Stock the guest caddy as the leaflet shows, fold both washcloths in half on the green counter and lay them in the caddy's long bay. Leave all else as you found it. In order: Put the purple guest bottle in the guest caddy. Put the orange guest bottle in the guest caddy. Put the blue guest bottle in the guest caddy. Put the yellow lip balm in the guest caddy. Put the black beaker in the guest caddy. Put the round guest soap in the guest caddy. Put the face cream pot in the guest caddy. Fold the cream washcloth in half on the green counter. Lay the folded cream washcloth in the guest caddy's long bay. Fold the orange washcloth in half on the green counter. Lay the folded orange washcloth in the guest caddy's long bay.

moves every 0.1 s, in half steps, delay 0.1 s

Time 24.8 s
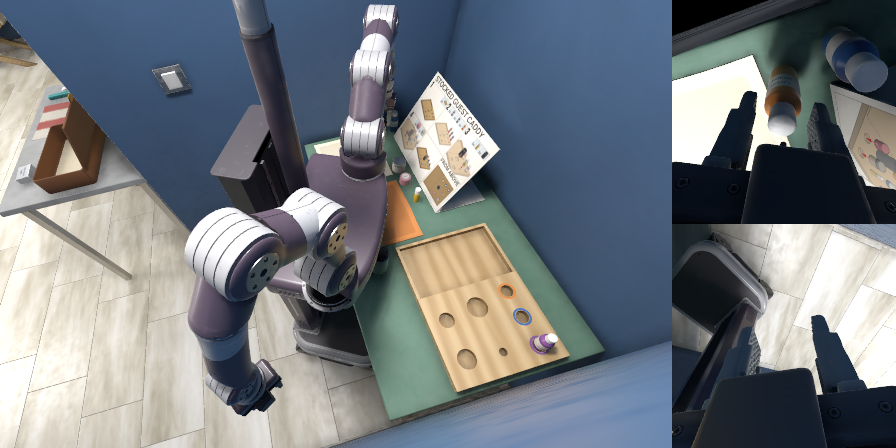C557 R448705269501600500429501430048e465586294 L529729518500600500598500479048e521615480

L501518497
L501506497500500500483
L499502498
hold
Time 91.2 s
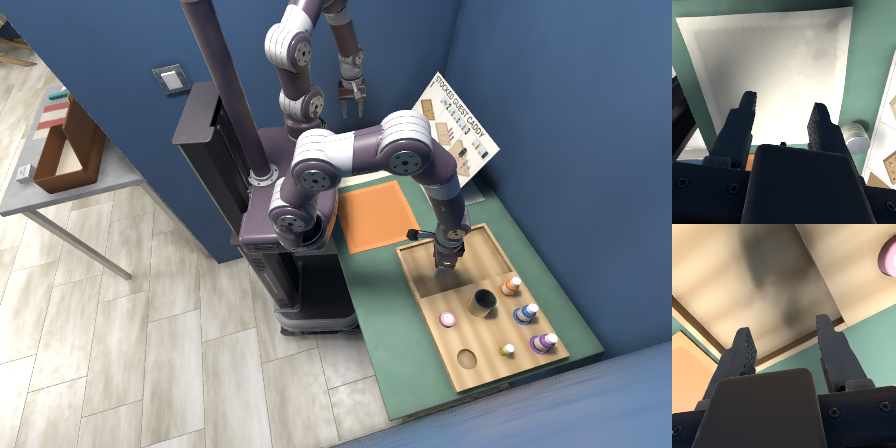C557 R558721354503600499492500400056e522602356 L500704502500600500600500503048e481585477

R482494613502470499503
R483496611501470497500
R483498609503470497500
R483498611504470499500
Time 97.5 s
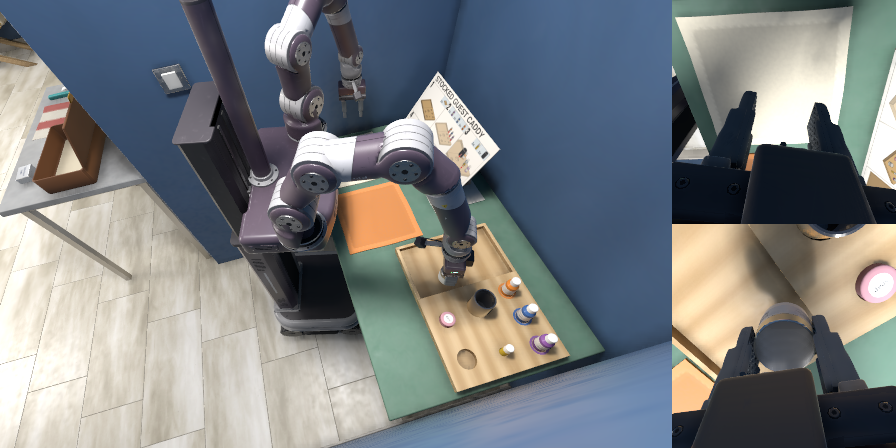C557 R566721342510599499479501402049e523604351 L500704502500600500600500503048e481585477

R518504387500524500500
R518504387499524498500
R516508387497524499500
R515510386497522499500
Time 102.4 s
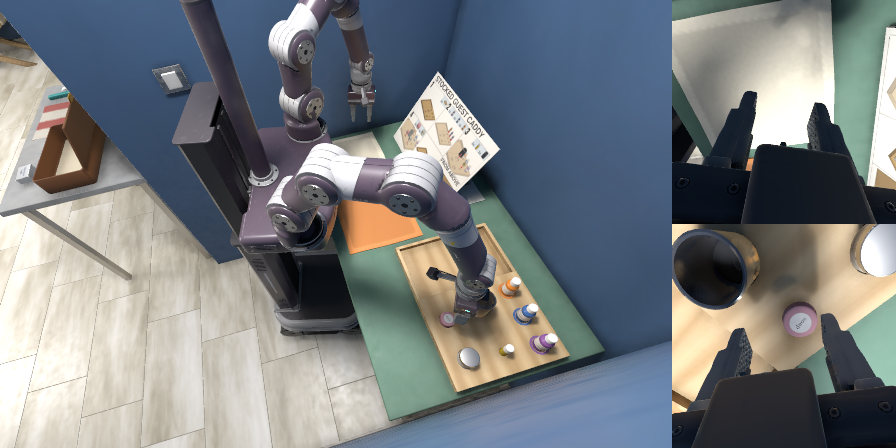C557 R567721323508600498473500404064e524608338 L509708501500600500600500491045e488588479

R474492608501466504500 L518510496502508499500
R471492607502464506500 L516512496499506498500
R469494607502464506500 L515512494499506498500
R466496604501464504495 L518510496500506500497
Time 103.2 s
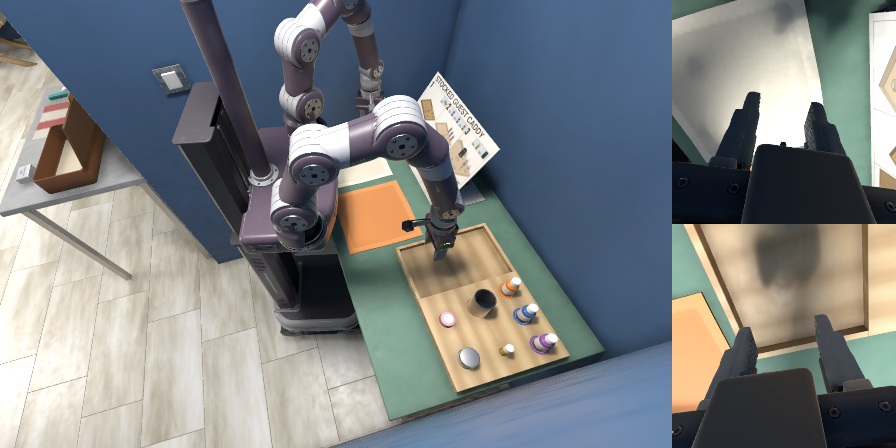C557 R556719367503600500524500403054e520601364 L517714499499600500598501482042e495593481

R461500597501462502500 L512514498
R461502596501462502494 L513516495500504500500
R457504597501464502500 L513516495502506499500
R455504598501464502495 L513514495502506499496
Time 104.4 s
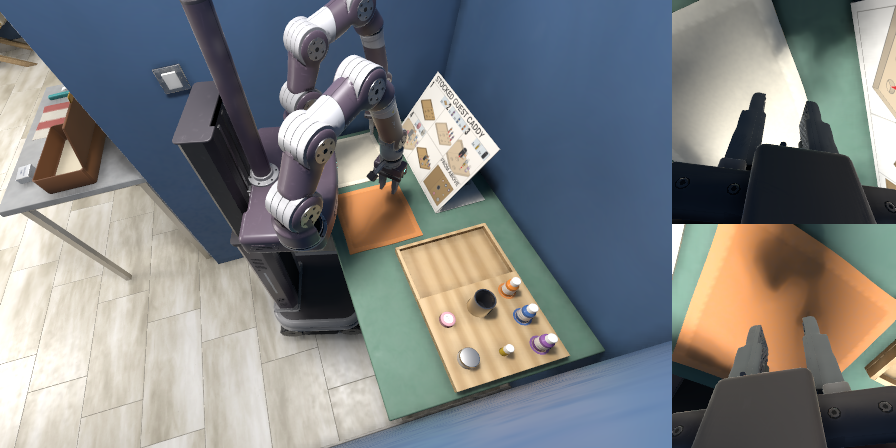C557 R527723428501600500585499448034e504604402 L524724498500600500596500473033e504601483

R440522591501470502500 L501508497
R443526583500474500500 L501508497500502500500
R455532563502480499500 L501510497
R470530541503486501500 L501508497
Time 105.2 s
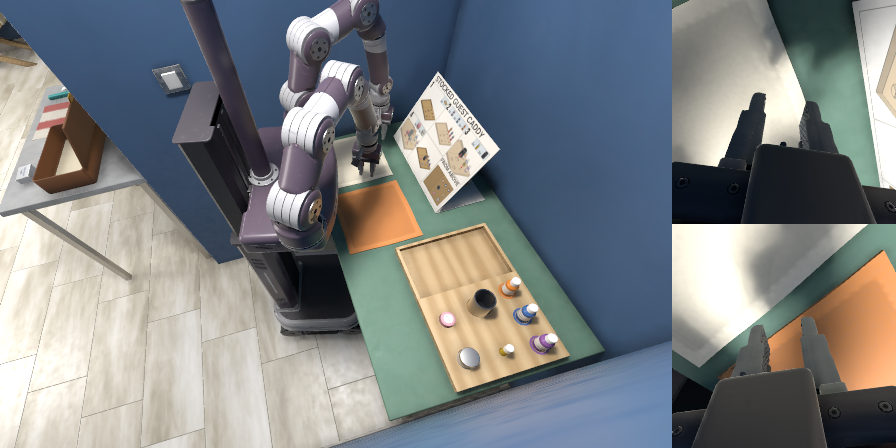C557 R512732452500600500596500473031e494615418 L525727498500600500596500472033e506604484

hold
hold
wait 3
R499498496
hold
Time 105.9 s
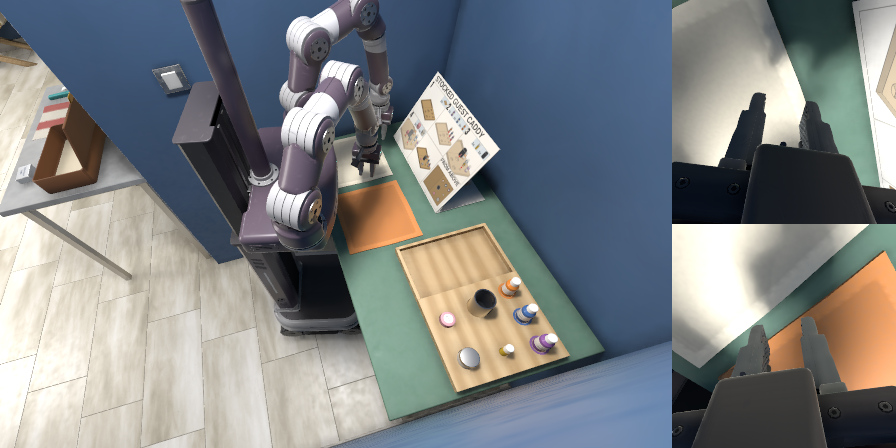C557 R512732452501600501596500473031e494615418 L525727498500600500596500473033e506604484

hold
hold
B499499503
B498496513
B496491527
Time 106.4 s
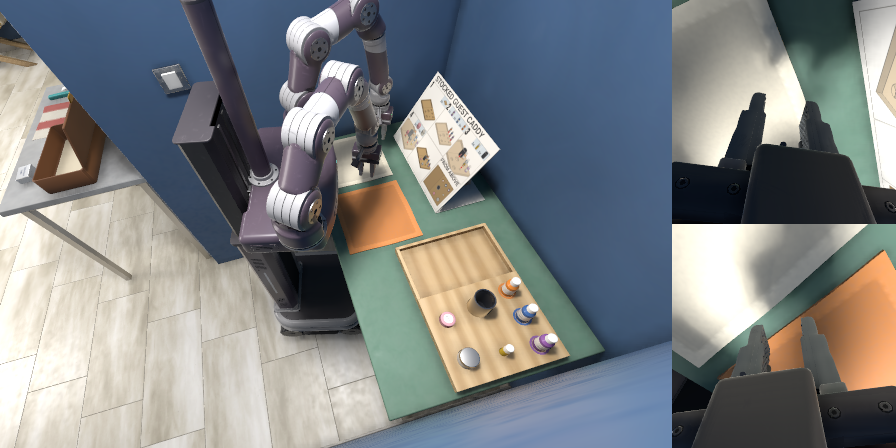C557 R511732452500600501596500473031e494615418 L524727498500600500596500473033e506604484

B494486542
B492482554
B490479563
B489477570
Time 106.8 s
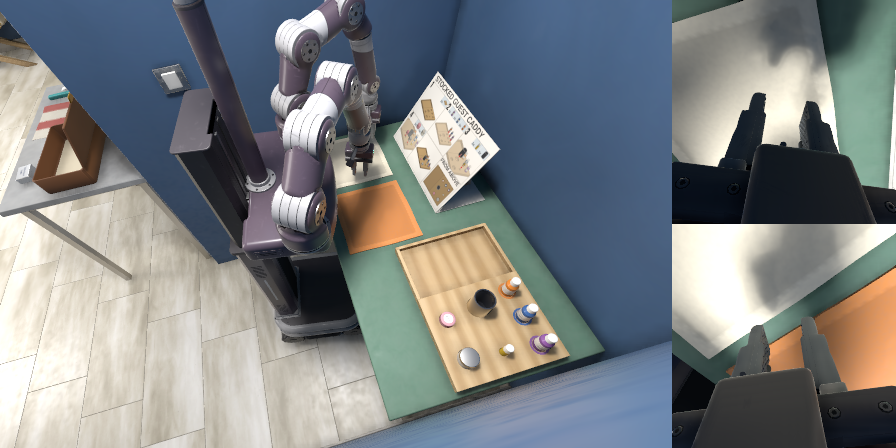C557 R504732453500600501599500484031e490615418 L511727500500600500599500484033e494604484

B489475574
B489474576
B490475573
B490477569
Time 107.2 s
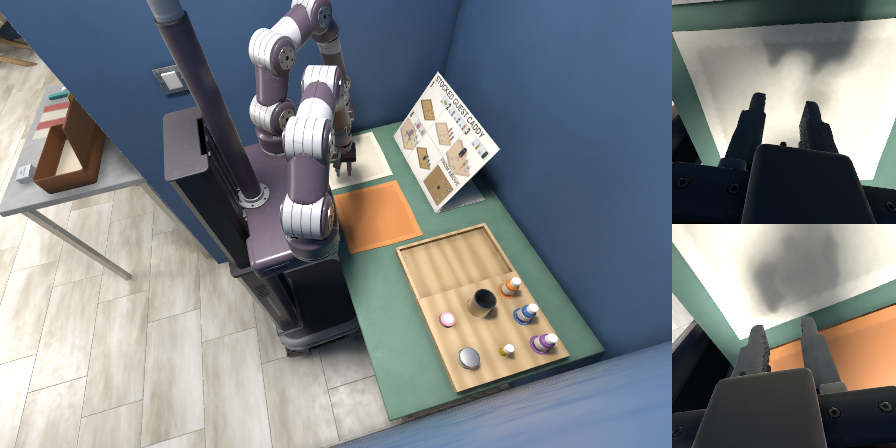C557 R488732453500600501600500505031e483615415 L486727501500600500600500505033e473604482

B491480561
B492484549
B494488538
B496493523
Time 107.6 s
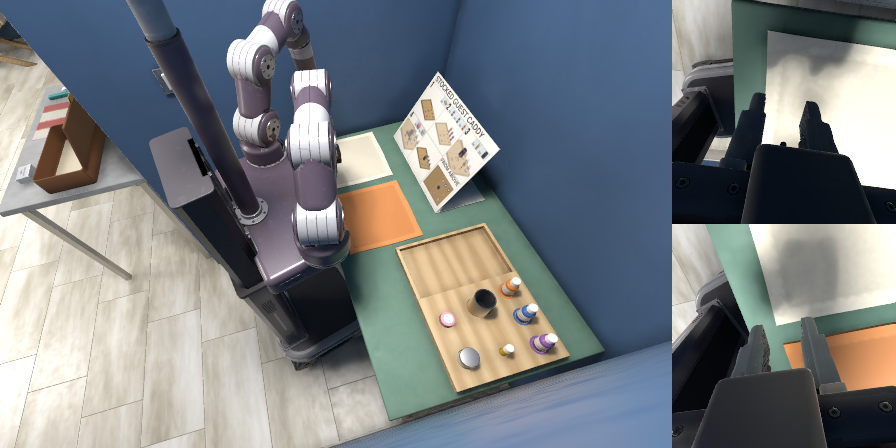C557 R476732450500600501597499523031e477615413 L465727497500600500597500523033e455604476

B499497510
hold
hold
hold
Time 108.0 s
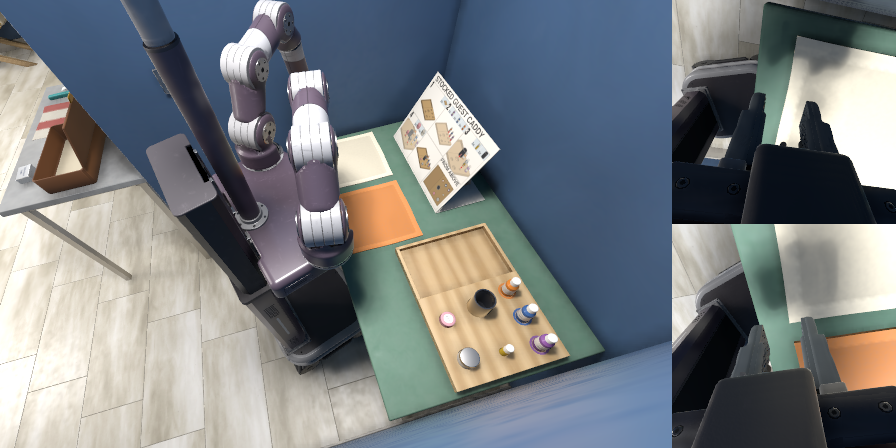C557 R473732450500600501596499527031e476615412 L460727496500600500596500527033e451604474

hold
R500500496 L499500498
R508518499 L504514511
R515536501500502500500 L507532525
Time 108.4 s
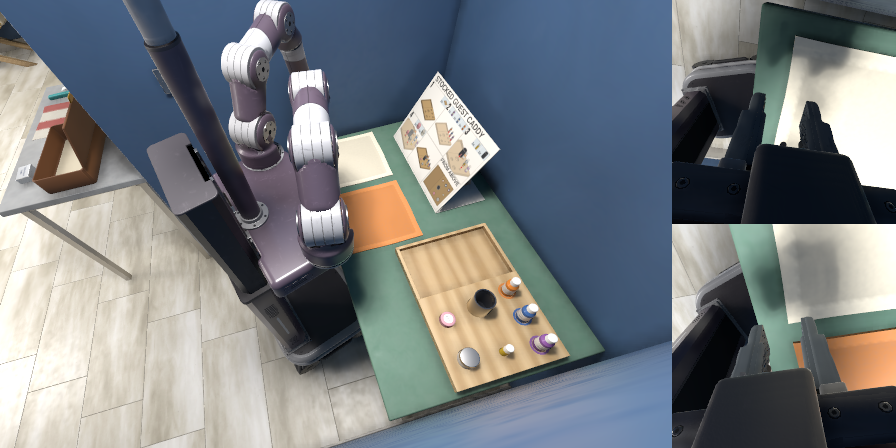C557 R473732450500600501596500527031e476615412 L460727496500600500596500527033e452605474

R518546502 L510554533500502500500
R513542501 L510564528
R508538499 L506556515
R504532499 L501538504
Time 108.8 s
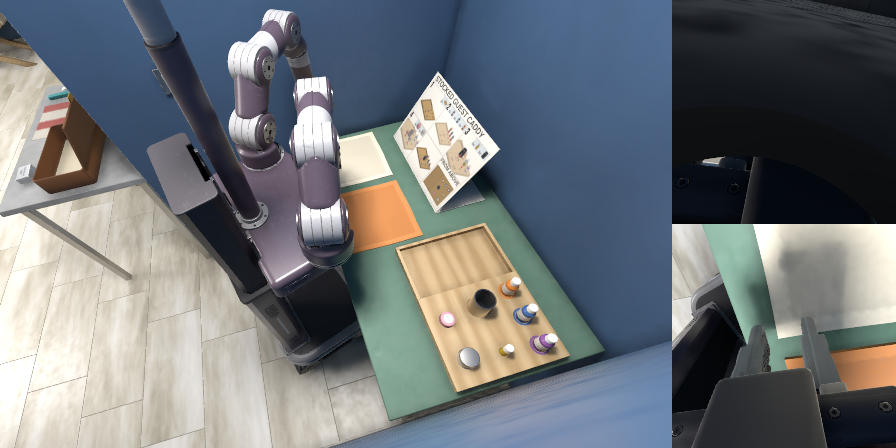C557 R476741450500600500596500526031e478622415 L462738502500600499596501526033e454615481

R500526496 L499526498
R499518498 L499520496
R499510498
L501504497
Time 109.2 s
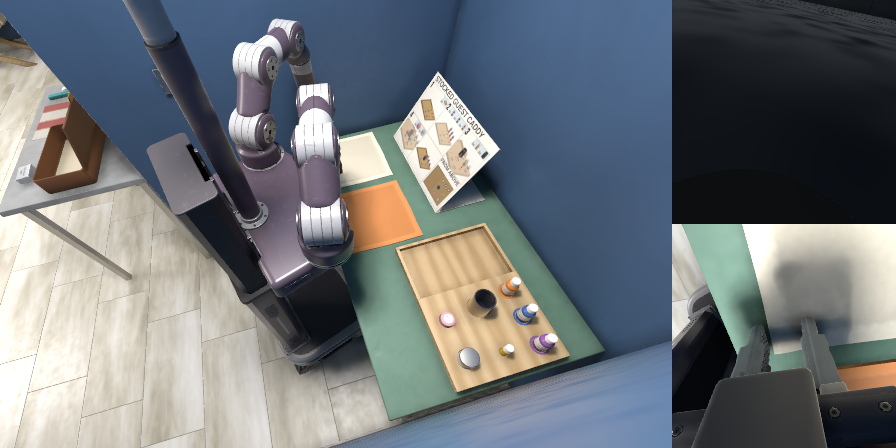C557 R477746450500600501596500526031e478627417 L462745503500600500597500526033e455621484

hold
hold
R501506497501500502490 L502504499500500500467
R506504498501500502490 L506502498
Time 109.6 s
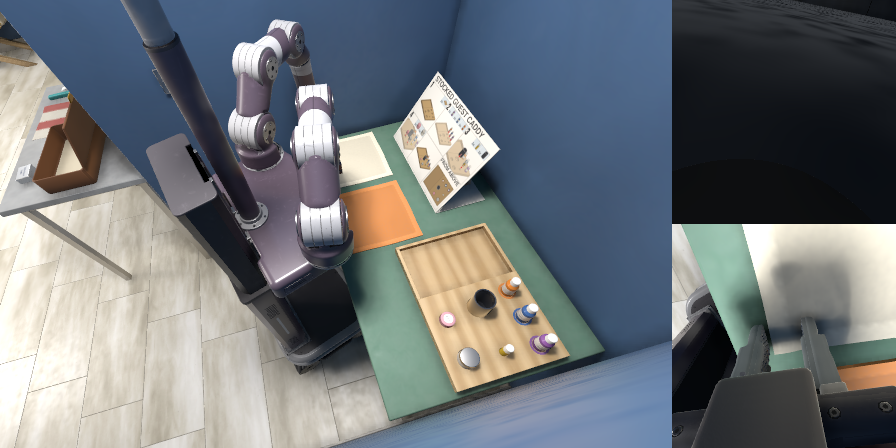C557 R477746450501600501596499526031e478627417 L462745503500600500596500526033e455621484

R506504498499500503490 L506502500
R506504498498500501490 L503502497
R506504498498500501493 L506502498
R504504499501500502495 L506502500
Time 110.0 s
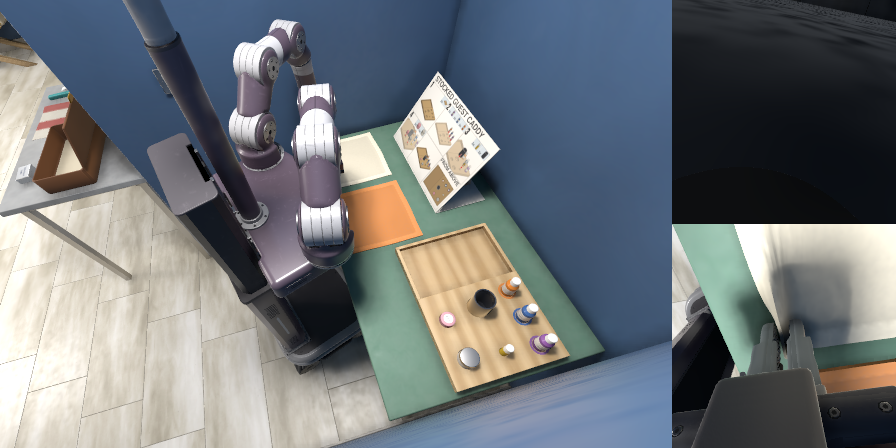C557 R478746451501600501596499526011e479627417 L464745503500600501596500526005e455621484

R503504497 L506502500
hold
R501504497498500501500
R501504497498500501490 L504502499500500500500
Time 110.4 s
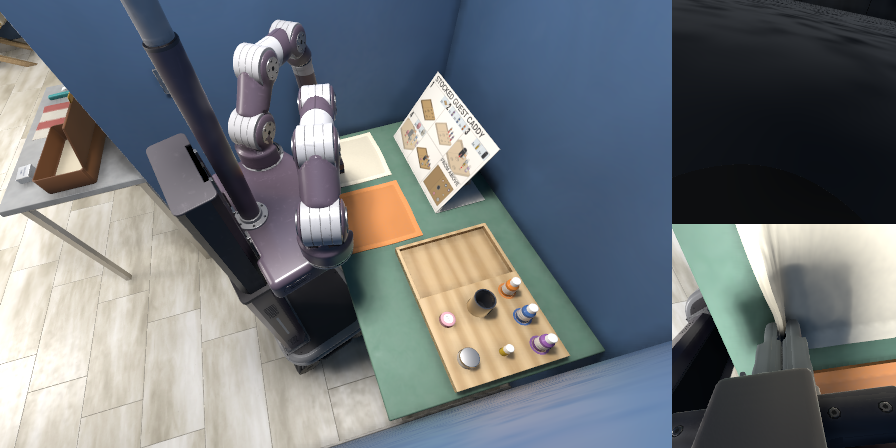C557 R479746451500600502596499526006e480627417 L464745503500600500596500526005e456621484

hold
hold
R508482497 L509480501
R515458499 L516458503
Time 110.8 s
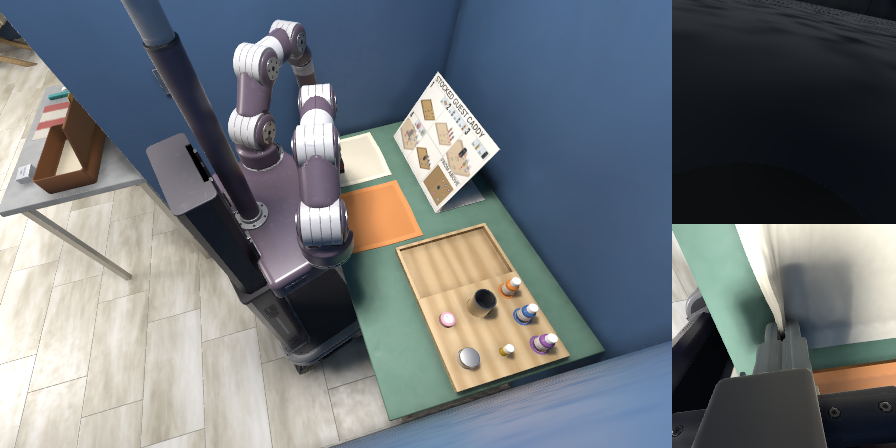C557 R479746451500600501596500526005e480627417 L464745503500600500596500526005e456621484

R522440502 L522440502
R527434503 L527434503
R536430506 L534430507
R544434509 L545434511
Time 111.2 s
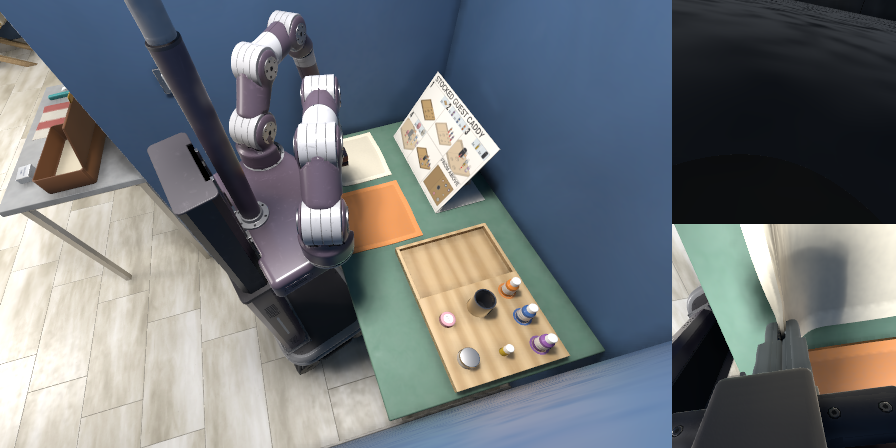C557 R483735452500600501597500526005e483619414 L469734504500600501597500526005e457613480

R556442513 L557442515
R568454516 L568454517
R575472517 L575472519
R582490519 L580490520
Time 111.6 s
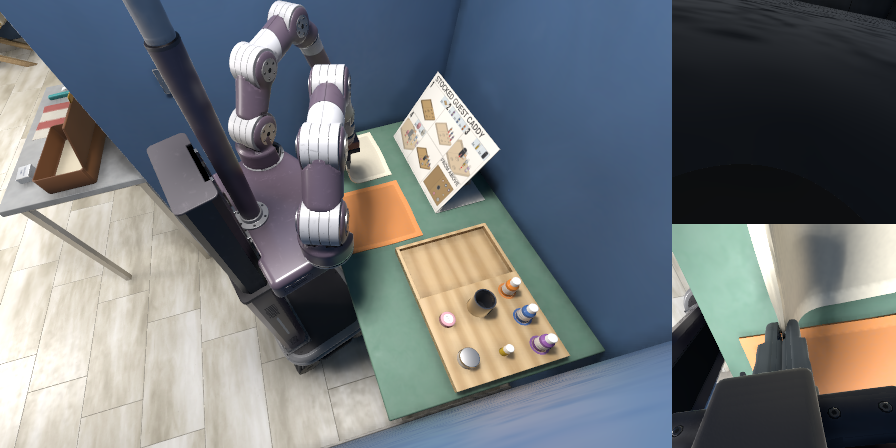C557 R495723455499600501596500526005e490611411 L480722508500600500597500526005e461606475

R582508521 L580508521
R580524520 L578524520502500499500
R571540519 L573540518
R563552515 L565552514
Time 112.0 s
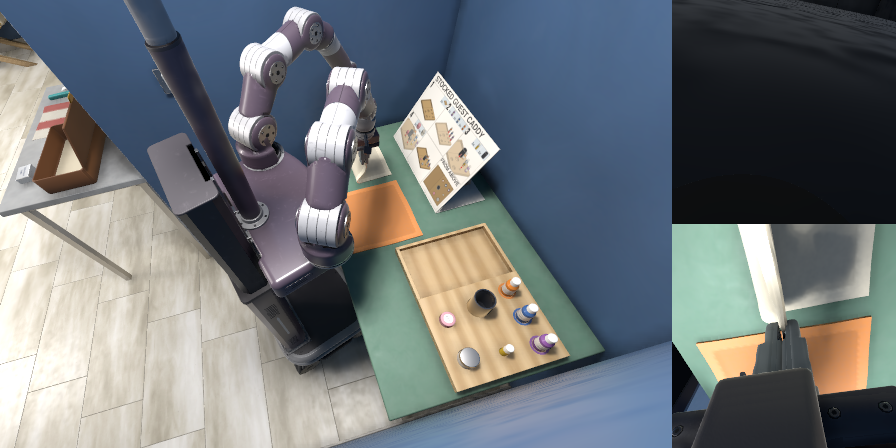C557 R511724460499600500596501526005e499616413 L497723512499600499597501526005e470613477

R554560512 L552562513
R542564510 L540564511
R528558507 L528558507
R516546503 L516546503
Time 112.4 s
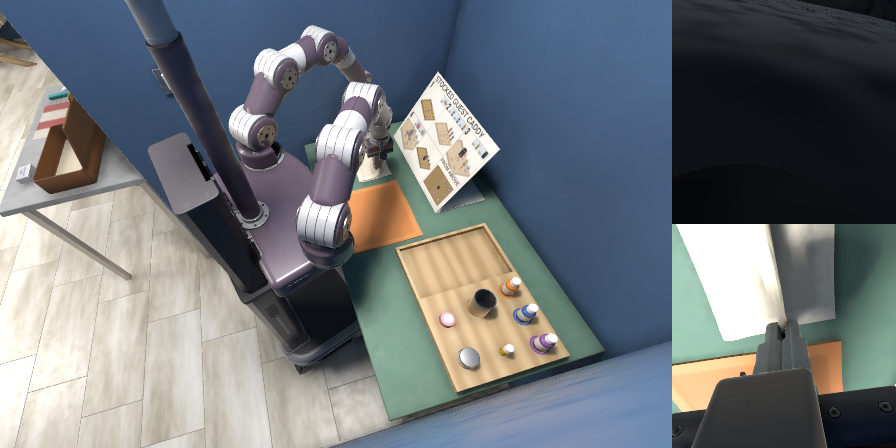C557 R523736463499600500596501526005e507629416 L509735515499600500597501526005e478627480

R506526500 L506526500
hold
R499500496
hold
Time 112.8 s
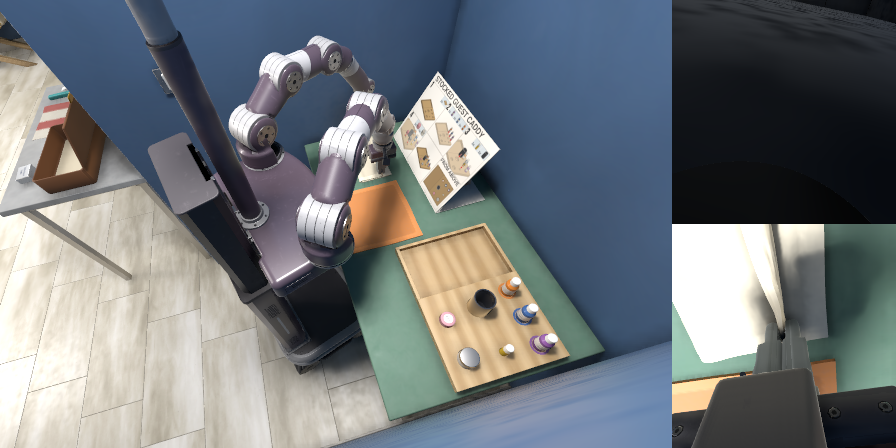C557 R526742464500600501596500526005e508635417 L511742516500600500597500526005e480633481

hold
hold
R501498497500500500531 L501498497500500500531
R504494499 L502494499
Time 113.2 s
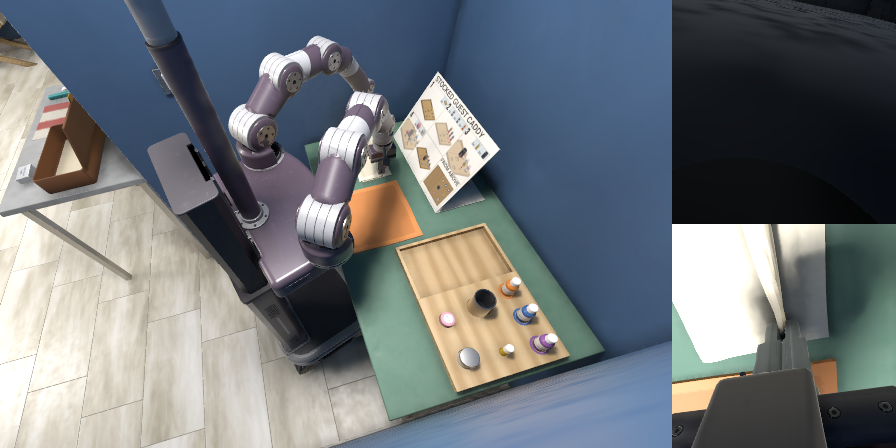C557 R526743464500600501596500526005e508635417 L511742516500600500597500526007e480633481

R506486500 L504486500
R509476501 L509476501
R515464501500500504500 L518464502500500506500
R520458503499500509500 L522458502500500511500
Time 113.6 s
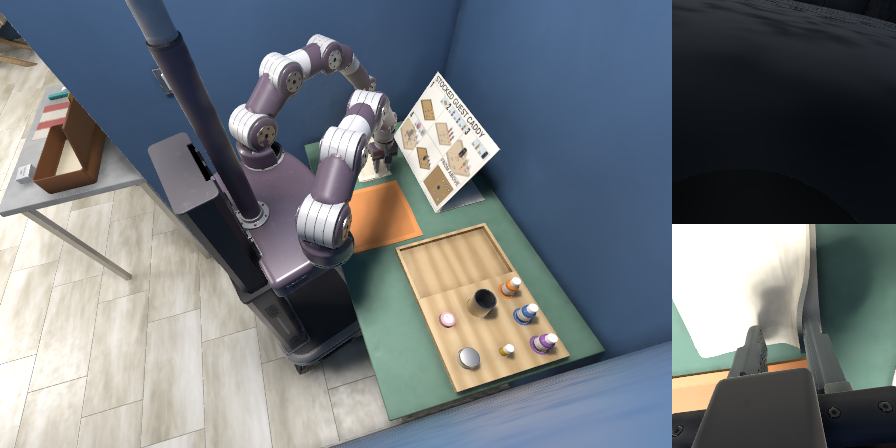C557 R527739464500600500596500526036e509634417 L513739517499600500597501526036e480632480

R516470503498500507500 L515470501
L504488500499500503500
L499498498
hold
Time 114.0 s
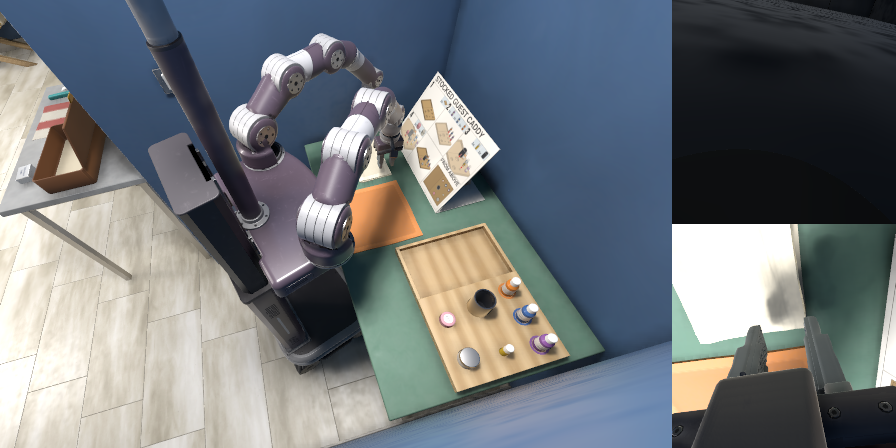C557 R530735465496600499596504526036e511632416 L516734517495600499596505526036e482631479

hold
hold
hold
hold
hold
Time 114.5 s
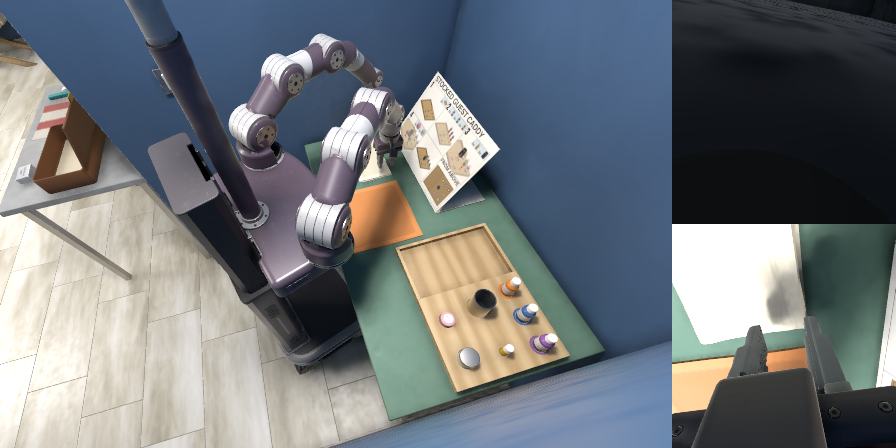C557 R530735465496600499596504526036e511632416 L516734517495600499596505526036e482631479

R506520500500498504500 L504518500498498505500
R511540500497496510500 L510538503497496510500
R509548501 L510546503
R505540502 L506538500
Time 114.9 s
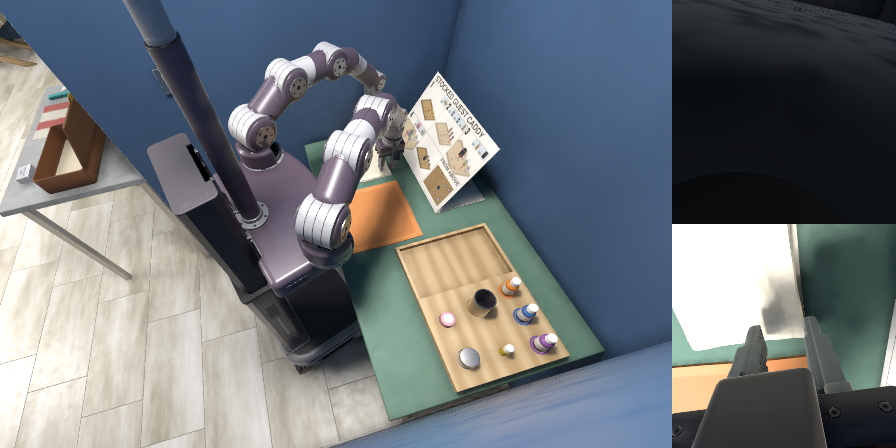C557 R531740465492600498596509528036e513638417 L517739518491600497596510527036e484637480

R499528498501500502500 L499528498
R497520497 L497520497
R499510496 L497510497500500500500
hold
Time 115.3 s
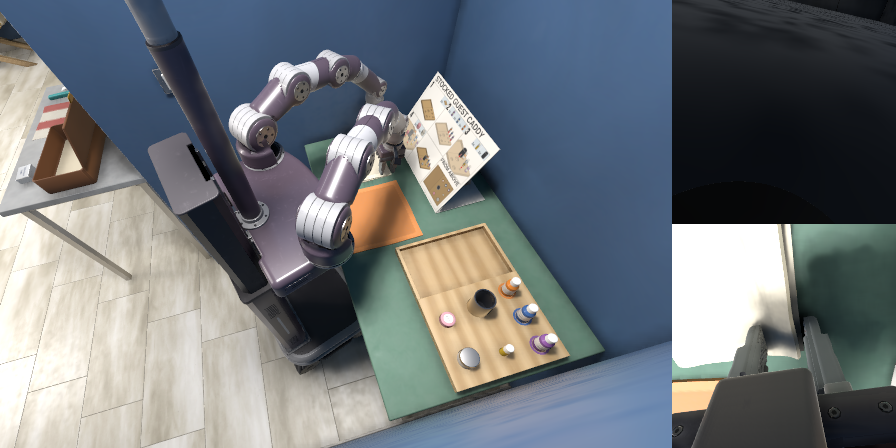C557 R532746466490600498596510528036e514645418 L517745518491600498596509527036e485644481

R499506496
hold
R499506496500500500490 L497504497500500500464
R496504495500500500490
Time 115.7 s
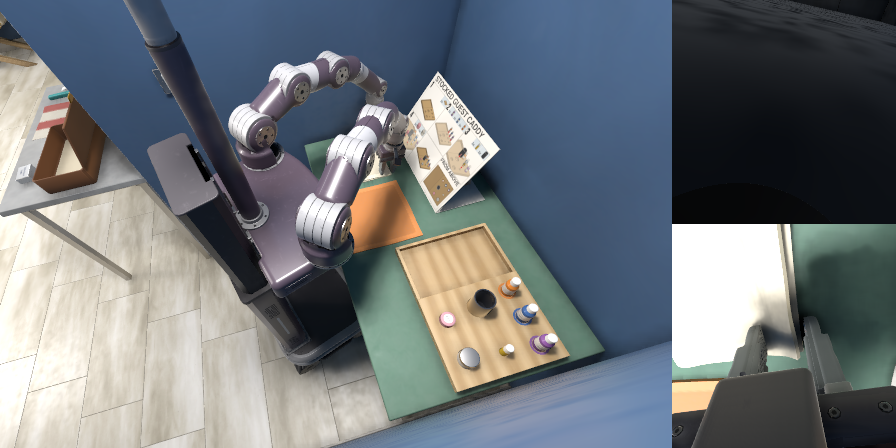C557 R532746466490599498596510528034e514645418 L517745518490599497596510527034e485644481

R497504497501500497490 L499504498
R497506497499500498490 L497506497
R499504496499500498491 L494506496
R499504496502500499491 L493506494
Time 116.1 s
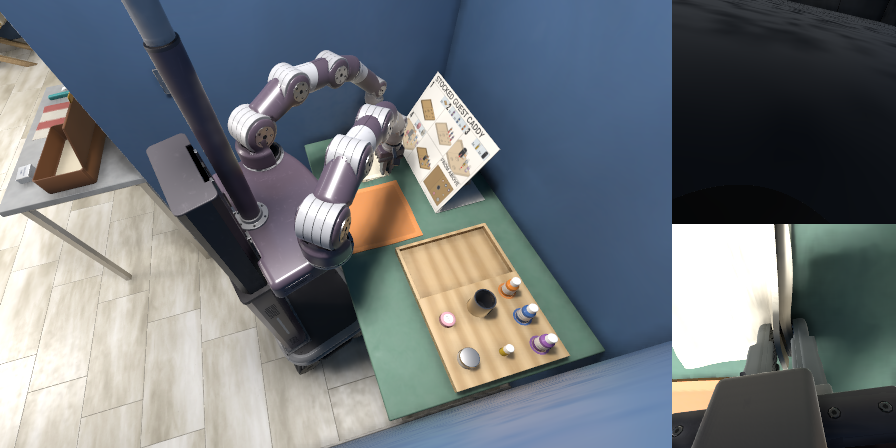C557 R530746465490599497595510528012e514645418 L517744518491600497596510528005e485644481

R499506496501500497494 L492506495
R499506496501500497495
hold
R501506497
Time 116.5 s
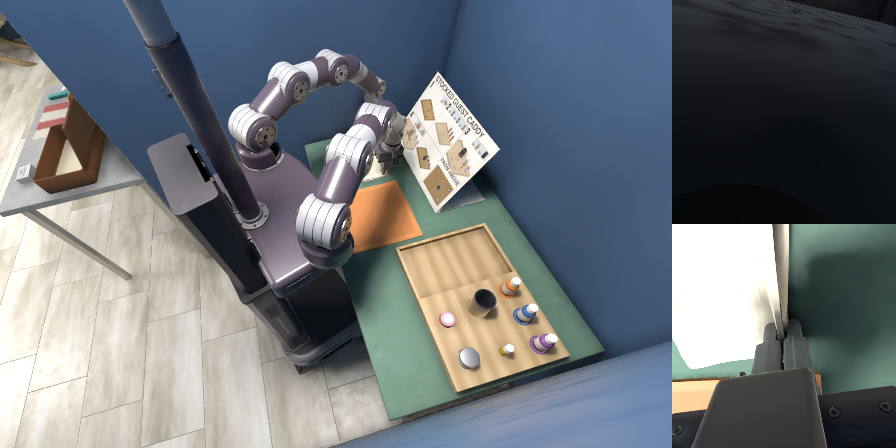C557 R530746465490600498596510528007e514644418 L517744518491600498596509528005e484643481

hold
R501504497 L492504495
R496490495 L486490492
R489474493501500497500 L482474492500500500500
R478462491502500493500 L478462491502500495500
R471456490502500489500 L472456489503500490500
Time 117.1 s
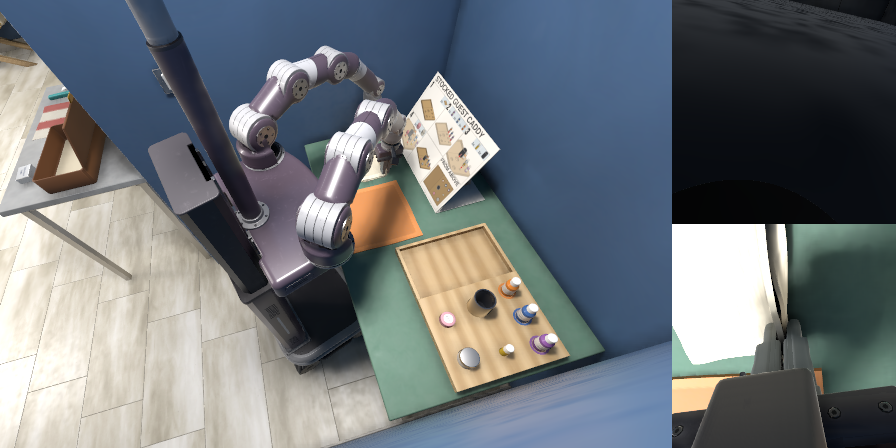C557 R529744465491600498596509528007e513640417 L515742518491600498596509528005e483639481

R470460488504500488500 L471458490502500489500
R475468490502500489500 L475466490503500490500
R487482494502500493500 L485482493502500495500
hold
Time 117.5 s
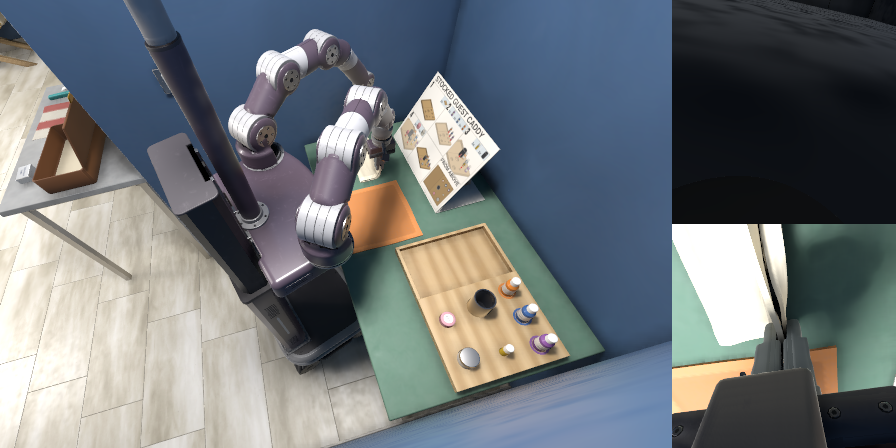C557 R523736463499600501596501528007e507629416 L509734516499600500596501528005e478627480

hold
hold
hold
R489472493 L490470495
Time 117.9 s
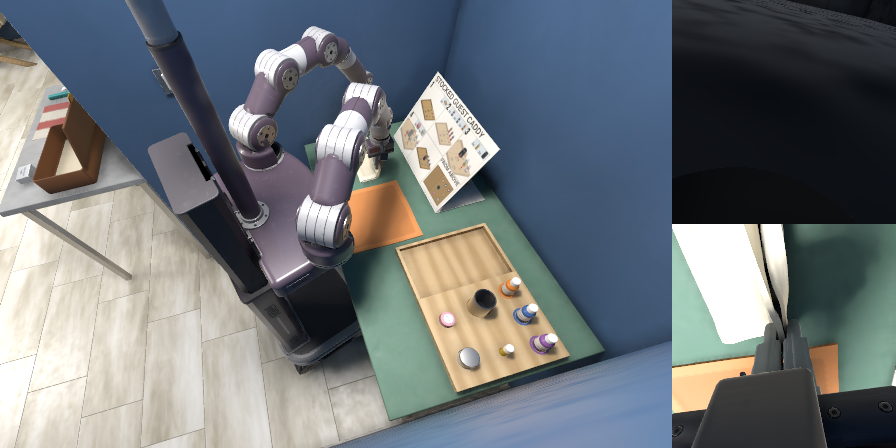C557 R523735463500600501596500528007e506628416 L509734516499600500596501528005e478626479

R479444491 L482444492499502498500
R470424483 L474422486
R466416476500502500500 L471414479500502500500
R465416462500504500500 L472416465
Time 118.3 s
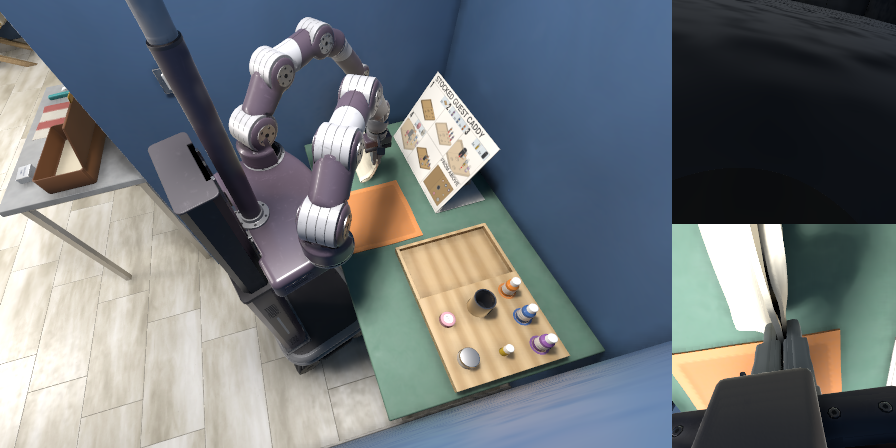C557 R520726462500600501596499528007e504619413 L505725515500600500596499527005e474617477

R467428446498506501500 L475426450499504503500
R471446428498506501500 L481442432499506503500
R474460413498506501500 L487458418500508500500
R477478404498506501500 L491476407500508500500
